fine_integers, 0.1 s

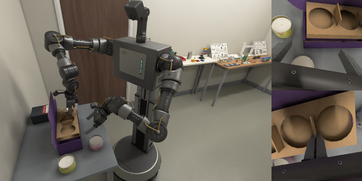R 495 -208 973, 16 -8 -98, -47 -88 0, 2. L 491 -23 979, 57 -48 -67, -65 -76 -1, 110. Base. Camera 843 569 1608, -69 -51 -51, -62 78 6
49503,-20815,97345,29944,-7547,2672,172,49145,-2288,97856,24794,-9172,11037,11000,0,0,0

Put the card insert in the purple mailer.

49576,-20924,97127,29945,-7557,2674,0,49155,-2307,97852,24795,-9172,11034,11000,11,1,-2
